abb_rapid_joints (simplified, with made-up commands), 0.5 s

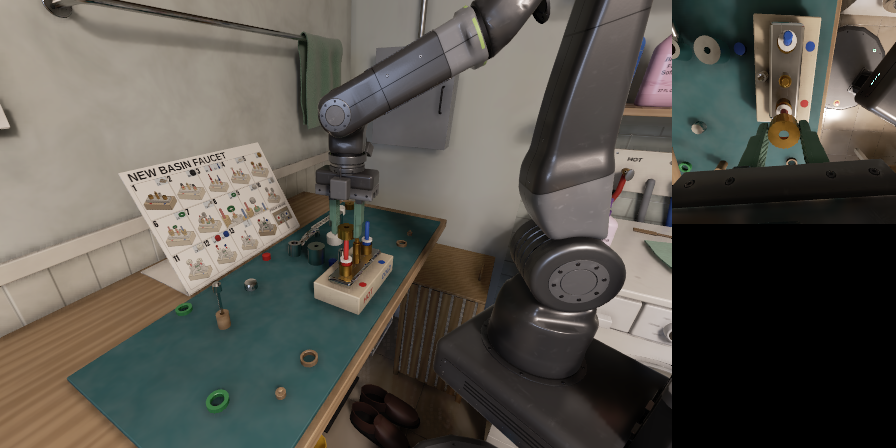R joints -44 15 104 0 61 -80, 360 199 173, 0 0 -100, -83 -56 0, 35. Torso joints 485. Base. Camera -89 521 441, 76 -50 -42, -55 -83 0
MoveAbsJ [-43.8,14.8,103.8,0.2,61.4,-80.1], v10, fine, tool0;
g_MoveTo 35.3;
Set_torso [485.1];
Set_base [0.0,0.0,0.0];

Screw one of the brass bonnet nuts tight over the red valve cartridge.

MoveAbsJ [-44.0,17.4,106.0,0.3,56.6,-79.9], v60, fine, tool0;
g_MoveTo 25.5;
